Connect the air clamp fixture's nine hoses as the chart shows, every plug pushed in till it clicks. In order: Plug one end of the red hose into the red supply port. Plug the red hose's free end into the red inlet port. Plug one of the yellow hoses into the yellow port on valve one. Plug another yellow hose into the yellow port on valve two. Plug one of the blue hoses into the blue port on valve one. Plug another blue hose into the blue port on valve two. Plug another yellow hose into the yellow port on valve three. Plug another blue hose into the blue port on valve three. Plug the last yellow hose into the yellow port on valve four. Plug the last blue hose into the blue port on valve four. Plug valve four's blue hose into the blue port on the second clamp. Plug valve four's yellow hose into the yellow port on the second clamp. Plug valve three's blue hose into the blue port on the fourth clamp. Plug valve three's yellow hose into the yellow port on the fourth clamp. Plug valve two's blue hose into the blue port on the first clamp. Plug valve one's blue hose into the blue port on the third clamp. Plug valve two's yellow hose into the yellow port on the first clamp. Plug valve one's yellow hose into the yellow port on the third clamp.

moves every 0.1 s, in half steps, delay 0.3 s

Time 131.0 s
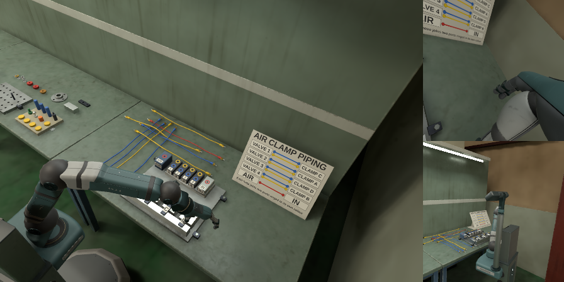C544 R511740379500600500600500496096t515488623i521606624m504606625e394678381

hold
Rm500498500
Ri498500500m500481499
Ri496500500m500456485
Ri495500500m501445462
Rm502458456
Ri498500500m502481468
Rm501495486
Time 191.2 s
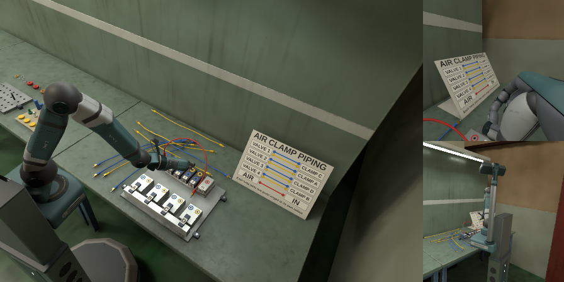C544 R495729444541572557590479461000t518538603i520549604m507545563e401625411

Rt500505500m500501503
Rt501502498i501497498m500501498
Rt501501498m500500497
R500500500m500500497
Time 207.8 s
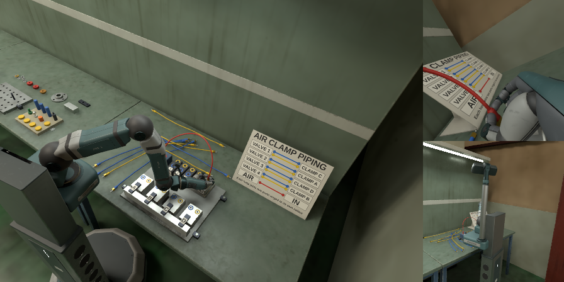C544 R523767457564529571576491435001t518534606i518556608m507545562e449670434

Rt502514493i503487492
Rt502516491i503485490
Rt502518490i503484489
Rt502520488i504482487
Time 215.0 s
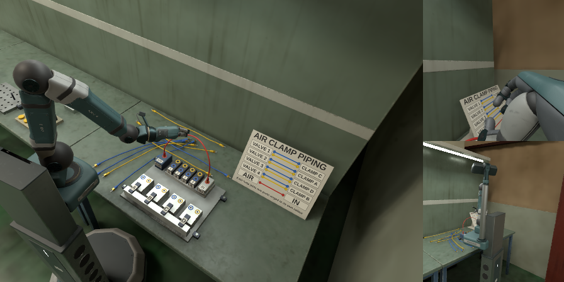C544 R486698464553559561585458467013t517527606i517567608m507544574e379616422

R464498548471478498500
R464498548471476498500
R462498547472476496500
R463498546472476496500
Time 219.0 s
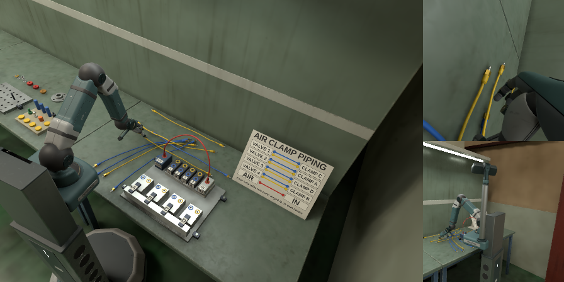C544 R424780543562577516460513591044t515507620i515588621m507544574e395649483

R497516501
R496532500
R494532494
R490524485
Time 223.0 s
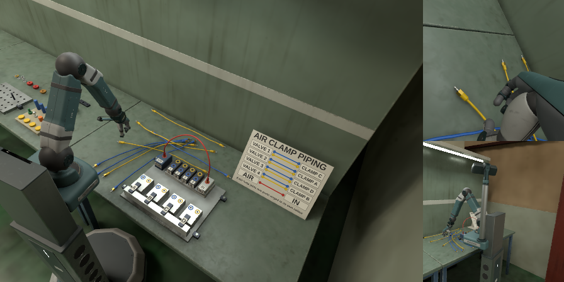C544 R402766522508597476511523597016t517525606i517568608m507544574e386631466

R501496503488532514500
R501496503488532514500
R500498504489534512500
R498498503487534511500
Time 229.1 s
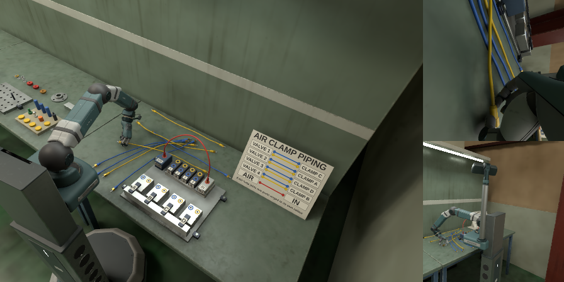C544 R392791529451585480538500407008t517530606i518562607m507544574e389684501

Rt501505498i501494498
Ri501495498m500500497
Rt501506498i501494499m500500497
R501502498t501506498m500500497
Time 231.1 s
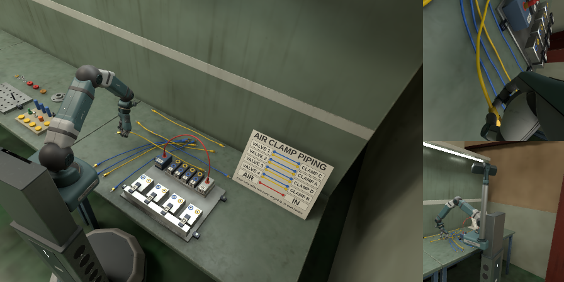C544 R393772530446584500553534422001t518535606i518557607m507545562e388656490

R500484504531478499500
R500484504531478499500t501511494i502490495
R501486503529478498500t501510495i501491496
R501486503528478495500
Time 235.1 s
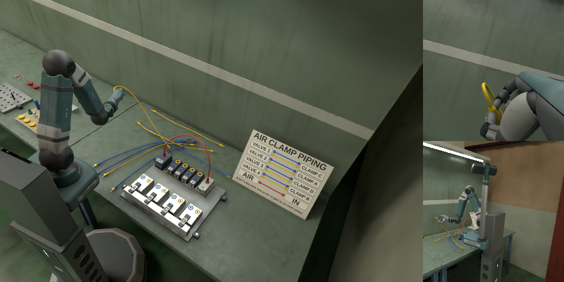C544 R396716547493560580550433555001t519535606i519557607m507546562e380625458

R499394493504500505500
R501394494503500504500t501509496
R501392498503500504500m500500501
R503394502503502504500
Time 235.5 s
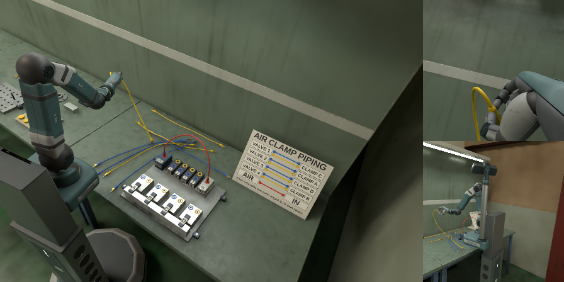C544 R396692547491558581553434553001t519535606i519557607m507545562e375617434

R508394507502502505500
R514394508503502504500
R517396507503504504500
R524396506503504504500
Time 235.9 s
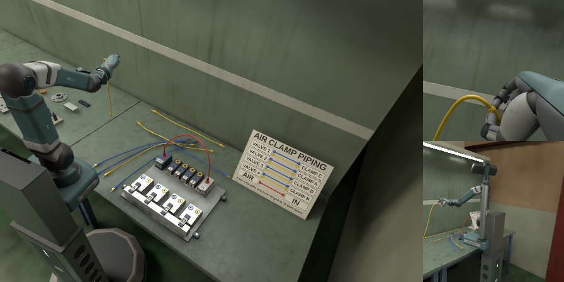C544 R396669547490557582556435552001t518535606i519557608m507545562e370616416

R528396507502506501500
R531404506502506501500
R534410505502506501500
R530426503502506501500t502511495i501490494
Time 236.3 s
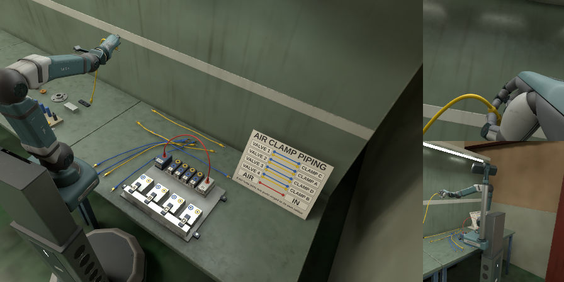C544 R400646549491555583559436549001t518535606i519557608m507545563e368616408

R525446500500506500500t502509496i501491495
R516470500
R509488500
hold
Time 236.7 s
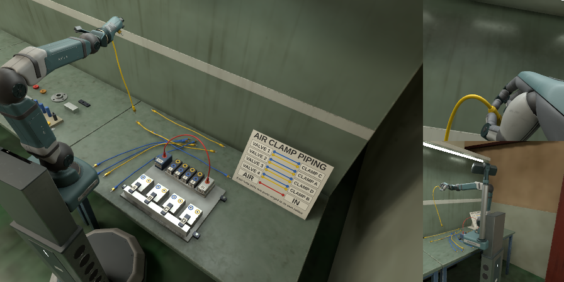C544 R407628550494555583562436547001t518535606i518557607m507545563e367616408

hold
hold
hold
B493500500
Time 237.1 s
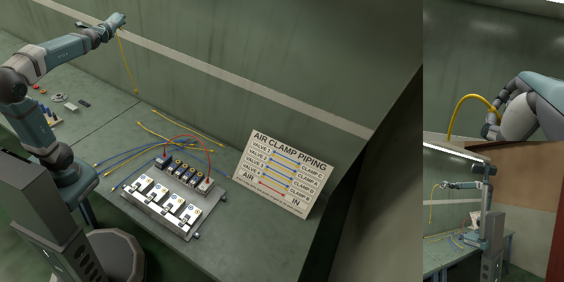C544 R408625550495555583562436546001t518535606i518557608m507545563e367616409

B479500500
B464500500
B452500500
B446500499
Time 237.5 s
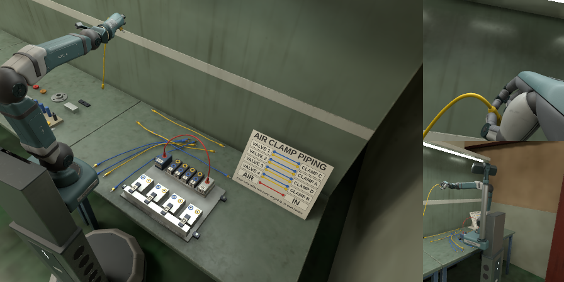C544 R408626549495555583562437546001t518535606i518557608m507545563e367616408

B445500499
B449500499
B458500500
B470500500
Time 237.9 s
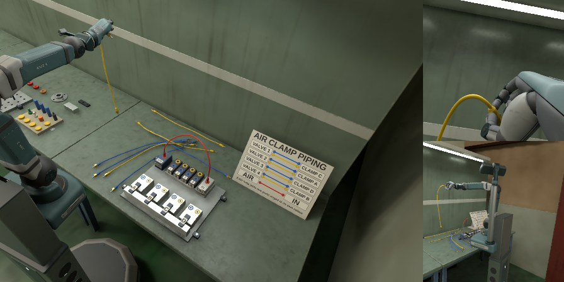C544 R399625528495555583562436546001t518535606i518557608m507545563e359616390

B486500500
hold
hold
hold
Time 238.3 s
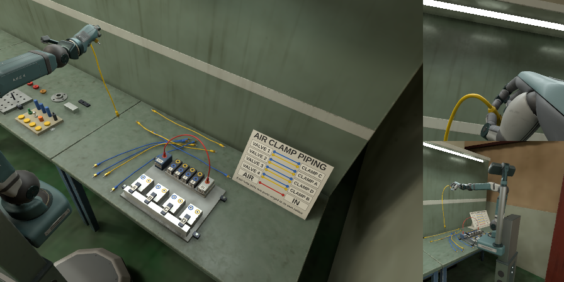C544 R393625513495555583562436546001t518535606i518557608m507545563e352616373

hold
hold
hold
hold
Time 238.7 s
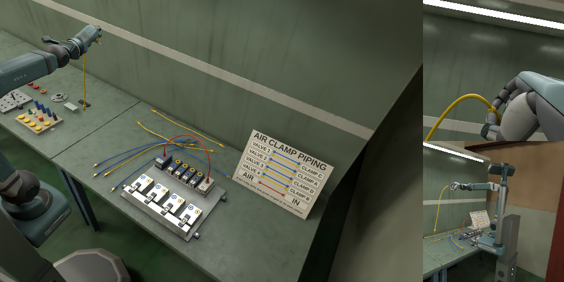C544 R393625514495555583562436546001t518535606i518557608m507545563e351616372

hold
hold
hold
R505524496503502506500
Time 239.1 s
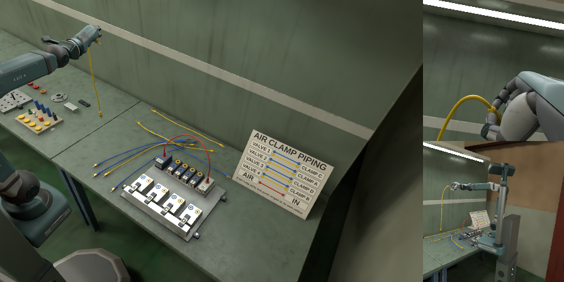C544 R393625514495555583562436546001t518535606i518557608m507545563e351616372

R509550491508504511500
R513572489512504516500
R514590487513506518500
R514602487513504518500
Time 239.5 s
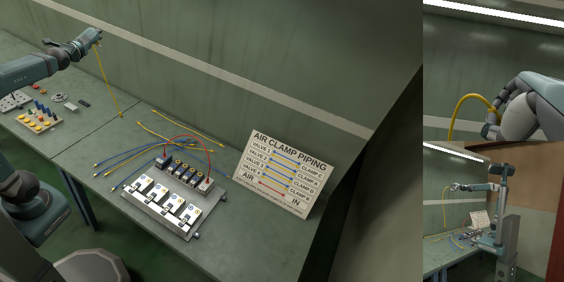C544 R394629513494553584564437544001t518535606i518557608m507545563e351616372

R514608487510504515500t502509497i502491494
R510608490507504513500t502511495i502489492
R506606494504502509500t503513494i503487491
R502606497500500504500t503516492i503486490
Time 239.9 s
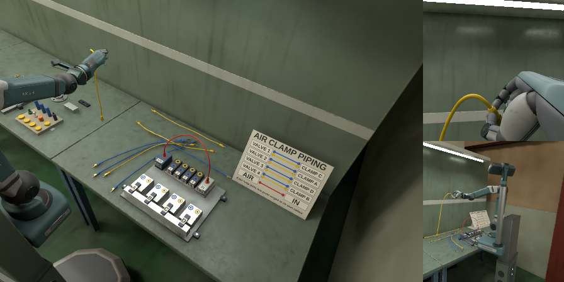C544 R396649510491544589573442536001t518535606i518557608m507545563e352616374

R498606499496500500500t503518491i502484489
R495606502493498496500t504519489i504483487
R494606503491498495500t503517491i503484489
R500606500491500495500t503513494i503487492m500500499
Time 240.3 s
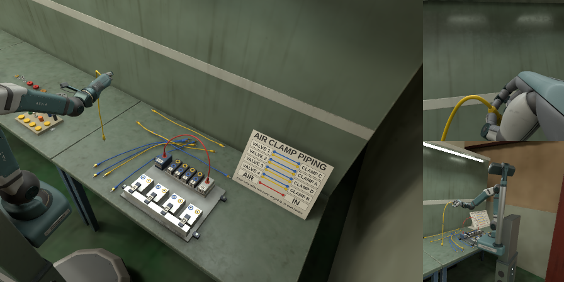C544 R397672509490542590577446534001t518535606i519557607m507545563e355616383

R511602497493502496500t502509497i502491494
R529596489496506500500t502508497i502491495
R546588482500512504500t502510496i502490494
R567572474502516508500m500500501
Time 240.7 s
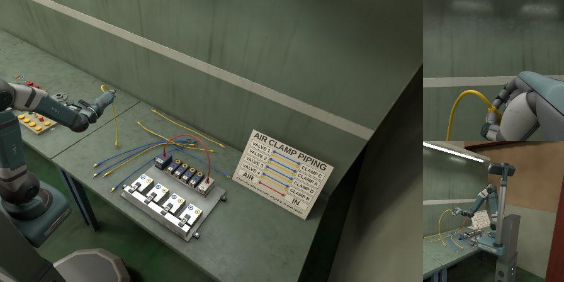C544 R397692509490547588575445538001t518535606i519557607m507545562e362617399

R582556468506520510500t502509496
R591540464508522511500t501510495
R597532462509524512500t502512494i503488493
R599528462512524511500t502515492i503487491
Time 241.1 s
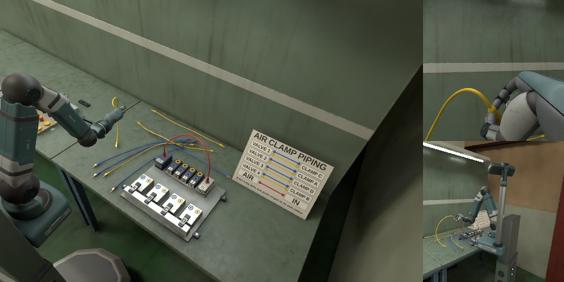C544 R409713505497547588580448530001t518535606i519557607m507545562e371624416

R601528463512524511500t502517491i503485489
R602530465508522514500t502518490i504483488
R601534467507522516500t502520488i504481486
R601536472505520519500
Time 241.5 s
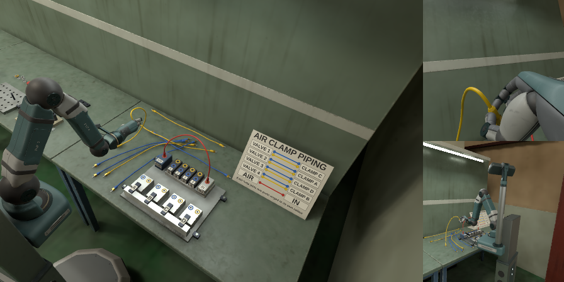C544 R429720497508541591588454512001t519535606i519557607m507545563e383630422

R600540476502520522500t503519489
R599542482498518524500
R597546486496518528500
R589552488496516528500
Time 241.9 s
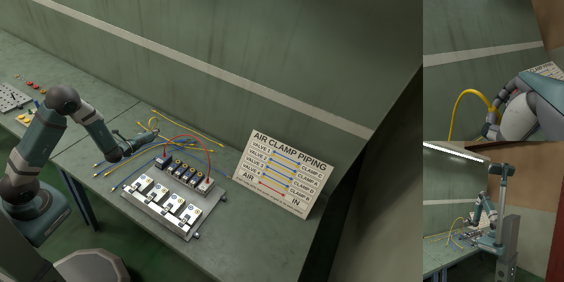C544 R450728492517538591594466497000t518536605i519557607m507545563e394636423

R581558490495514525500
R567564491495512520500
R551570492497508514500
R533572493499506511500
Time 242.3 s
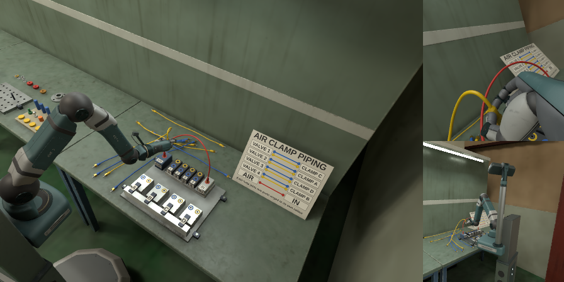C544 R470739490520543588598484486000t518536605i519557607m507545563e403642423

R521568496499504506500
R511558497t503518491i504483488
R505546496t503514494i503486491m500500499
R502524497t502509496i502489493m500500498
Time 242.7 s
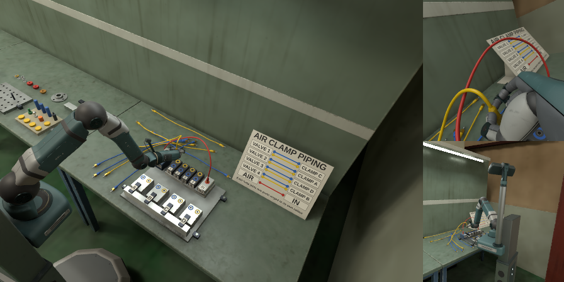C544 R479755489520547586598494480000t518536605i519557607m507545563e411653426

Rt502508497i502491494m500500499
R501500498
Rm500500501
R500500500
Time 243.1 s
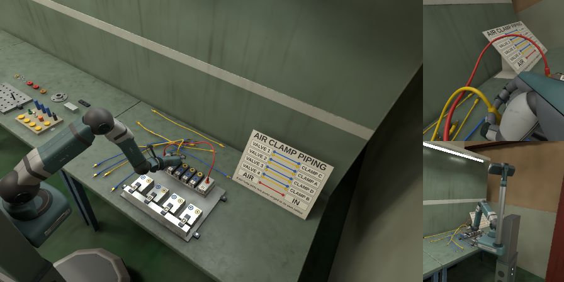C544 R480763488520547586598495480001t519535606i519557607m507545561e415661428

hold
hold
hold
hold
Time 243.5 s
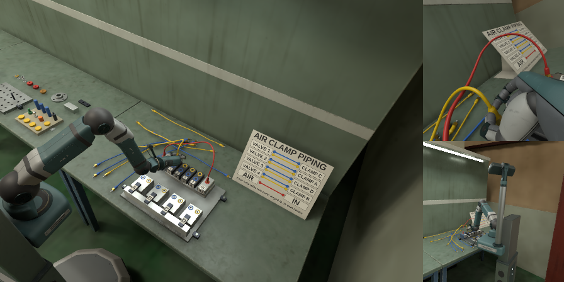C544 R480763488520547586598495480001t519535606i519557607m507545562e415661428

R504512505503500495500
R507522508505500491500
R506524506504500493500
R503516504503500495500
R500512500
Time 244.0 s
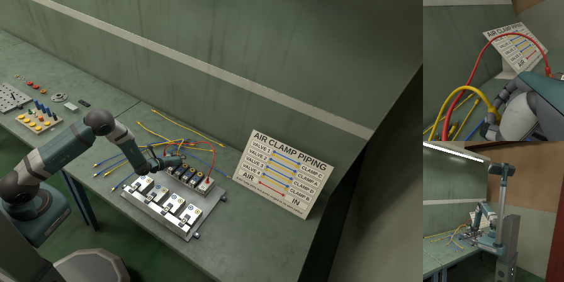C544 R480765489521545587598492480001t519535606i519557607m507545562e416662429

R500510500
hold
R500504500t500511495i502489494
Rt500514493i503488492
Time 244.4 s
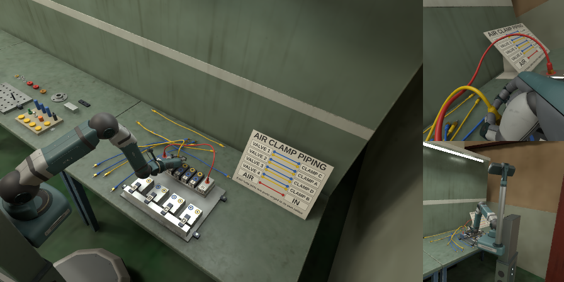C544 R481768490522543587598490480001t519535606i519557607m507545562e418668430

Rt500516492i503486491
Rt501518491i504484490
Rt501516491i504485490
Rt500513494i503487493
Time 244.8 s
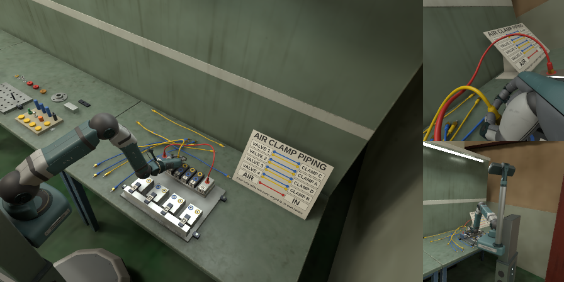C544 R481768490522543587597490480001t519535606i519557607m507545562e418668431

R499506497t500509495i502490494
R498510492t500507497i502492496
R497512489499502502500t499506497i501493496
R498510492t498505498i501494497
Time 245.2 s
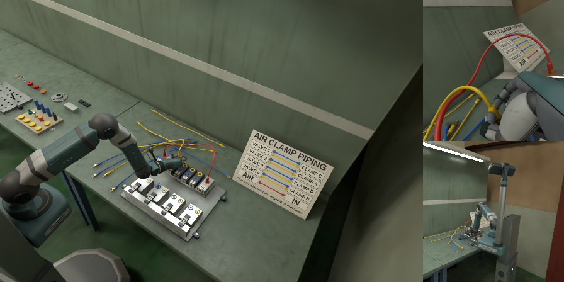C544 R481768490522543587597490480001t519535606i519557607m507545562e418668431

hold
Rt499505498i501495497
Rt499504499
Ri501495498
